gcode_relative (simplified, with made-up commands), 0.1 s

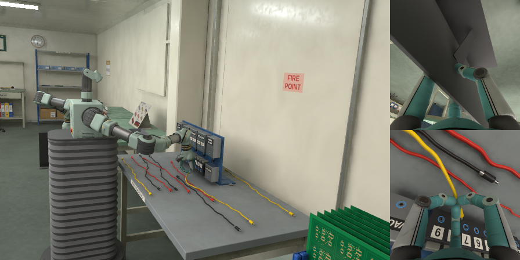R 583 -377 41, 19 0 -98, 3 100 1, 2, tips 0 -6 136, 9 7 135, -7 6 128. L -64 678 51, -2 25 -97, 3 -97 -25, 0, tips 0 7 146, 5 -6 146, -4 -6 145. Base. Camera -179 -2113 650, 40 90 -18, 91 -40 6

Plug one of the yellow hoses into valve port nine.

T1 G91 G1 X-1.6 Y1.2 Z1.0 A-0.1 B0.3 C0.8 S0.0
T2 G91 G1 X0.0 Y0.0 Z0.0 A0.0 B0.0 C0.0 S57.4
